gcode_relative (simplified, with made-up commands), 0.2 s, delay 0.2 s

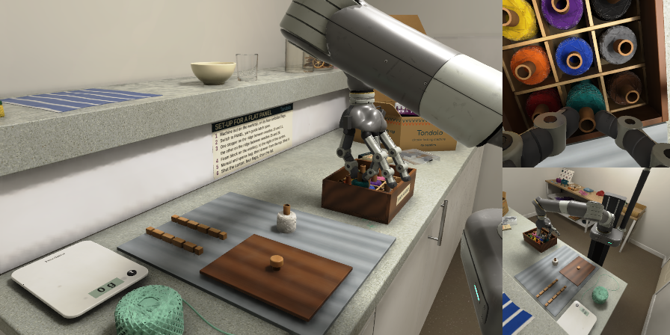R 352 -424 113, -7 4 -100, -86 51 8, 12, tips 0 -18 176, 30 108 169, 0 17 178, -30 108 169. Base. Camera 284 567 442, 33 -89 -31, -94 -35 -1

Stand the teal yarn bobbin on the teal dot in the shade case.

G91 G1 X-0.1 Y-0.5 Z-9.9 A0.0 B0.0 C0.0 S0.0
